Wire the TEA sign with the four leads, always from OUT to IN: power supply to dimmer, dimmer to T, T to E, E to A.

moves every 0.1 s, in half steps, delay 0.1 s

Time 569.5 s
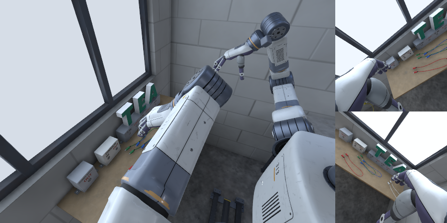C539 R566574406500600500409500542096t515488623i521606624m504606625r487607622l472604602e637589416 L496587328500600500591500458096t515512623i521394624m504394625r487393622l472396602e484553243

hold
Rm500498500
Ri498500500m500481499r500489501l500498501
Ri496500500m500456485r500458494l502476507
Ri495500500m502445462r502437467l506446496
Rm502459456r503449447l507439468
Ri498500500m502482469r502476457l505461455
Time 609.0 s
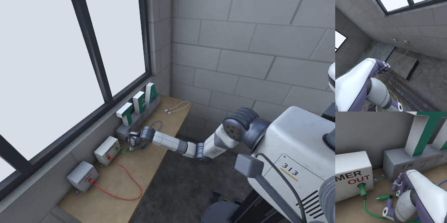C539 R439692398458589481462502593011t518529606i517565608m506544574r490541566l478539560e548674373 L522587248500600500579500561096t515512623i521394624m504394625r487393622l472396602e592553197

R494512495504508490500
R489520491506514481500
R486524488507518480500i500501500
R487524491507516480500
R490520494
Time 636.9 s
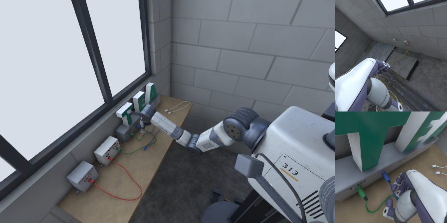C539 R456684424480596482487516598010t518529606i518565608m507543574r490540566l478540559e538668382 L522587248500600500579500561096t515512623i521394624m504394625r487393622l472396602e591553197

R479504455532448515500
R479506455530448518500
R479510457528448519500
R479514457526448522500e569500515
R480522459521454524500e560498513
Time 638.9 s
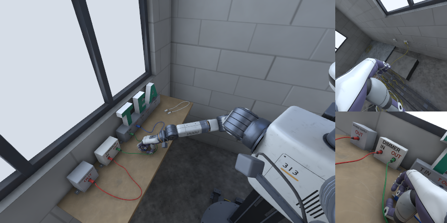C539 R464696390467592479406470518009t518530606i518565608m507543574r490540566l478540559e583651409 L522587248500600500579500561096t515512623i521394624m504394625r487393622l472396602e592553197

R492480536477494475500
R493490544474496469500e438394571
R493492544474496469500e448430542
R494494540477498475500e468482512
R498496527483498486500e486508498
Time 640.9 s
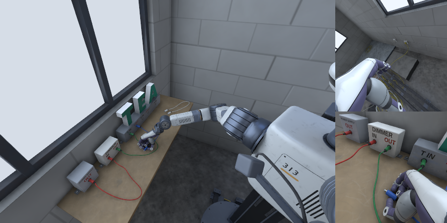C539 R464699396491588454402501522007t518531606i518562607m507543574r490540566l478540559e573639420 L522587248500600500579500561096t515512623i521394624m504394625r487393622l472396602e591553197

Rt500502500i500496500
Rt500497500i500500501
Rt500500499i500498499m500500499r500500499
Rt500504498i501496498m500500497r500500497l501500498
R501496498t501511495i502490495
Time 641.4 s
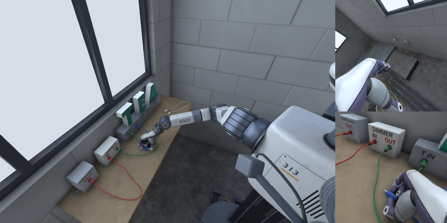C539 R464699396491588454402501522005t518532606i518559607m507544574r490540565l478540559e573640419 L522587248500600500579500561096t515512623i521394624m504394625r487393622l472396602e591553197

R500486500t502516491i503485491m500500497r500500497l501500497e505506497
R502470507498508499500t502515492m500500497r500500497e512514489
R503458518500516497500t502511496i502488494m500500497l501500498e518512489
R505458534501530496500t501507498i501492496m500500497r500500497l500501498e522510490
R508470549500548494500m500500497l500500498
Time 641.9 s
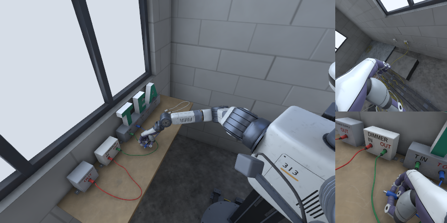C539 R464692398489589455404503529000t517535605i519557607m507544569r490540561l479540555e575642418 L522587248500600500579500561096t515512623i521394624m504394625r487393622l472396602e592553197

R510482559498558493500m500500497r500501497l500500498
R508490563497562492500t502508496i502490495m500500497r500501497l500501498
R508496563497562492500t502511495i502489494m500500497l500501498
R507496562497562492500t502513493i502487492m500501498r500501498l500501498
R507496562495562493500t502515492i502485490m500501498
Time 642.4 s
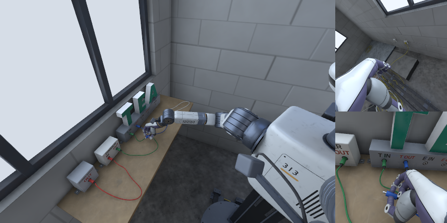C539 R466689414473589463432510573000t517535605i519557607m507544564r490541557l478541552e580649412 L522587248500600500579500561096t515512623i521394624m504394625r487393622l472396602e592553197

R507498562495562493500t503517491i503483489r499501499l500501499
R508500563494562495500t503518489i503482487r499502499
R507498562494562495500e469520484
R505496561494560495500t504520489i505481487e464516490
R505496561494560498500e455514490
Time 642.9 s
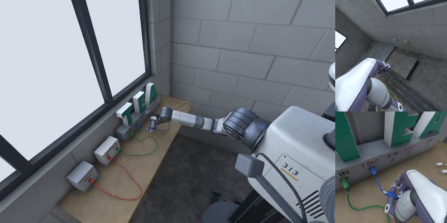C539 R468688431460589477481517597000t517535605i519557607m507545563r490543555l478542551e574656405 L522587248500600500579500561096t515512623i521394624m504394625r487393622l472396602e592553197

R503500561494562498500e450512491
R497500561494562498500
R486504559493558499500
R471508554493550499500
R465510543496534499500
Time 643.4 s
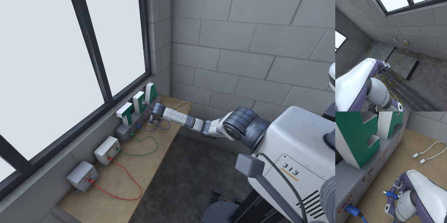C539 R467688447453588495533523591000t517536605i519557608m507545563r490543555l478542551e561659403 L522587248500600500579500561096t515512623i521394624m504394625r487393622l472396602e592553197

R466510526498516499500
R478508513
R490502505t503515492i504484490
R497500500t503511495i503488493m500501499r500501499l500500499
Rt502508497i502490495
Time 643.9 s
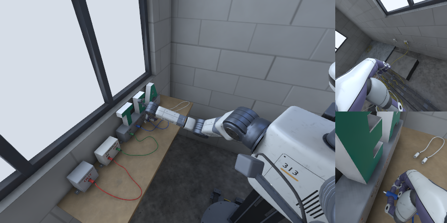C539 R461690453454589498544524587000t517535605i519557608m507545563r490543555l478542551e549657403 L522587248500600500579500561096t515512623i521394624m504394625r487393622l472396602e592553197

Ri502490494
Rt502509496l501500500
R499500502500498500500m500500501r500499501
R496500505500492500500
R492500506500488500500
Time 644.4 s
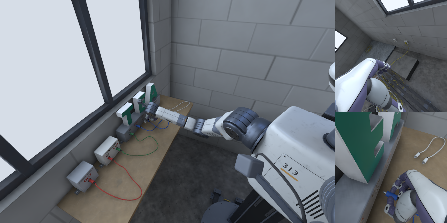C539 R460690453454589498543524587001t518535606i518557608m507546562r490543555l478542550e549657403 L522587248500600500579500561096t515512623i521394624m504394625r487393622l472396602e592553197

R489502506500488500500e502490513
R489502506500492500500
R488500508
R485498505
R486498504498502499500
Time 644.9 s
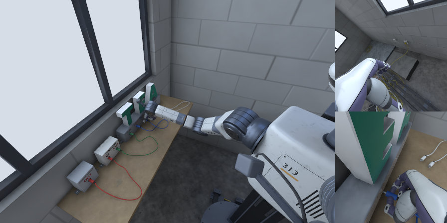C539 R457690454454589495536524590001t518535606i518557608m507546563r490543556l478542550e548655405 L522587248500600500579500561096t515512623i521394624m504394625r487393622l472396602e592553197

R489498504
Rt502510495i502489493l500500501
Rt503512495i503487492
Rt503514493i503485490
Rt504517491i504483488
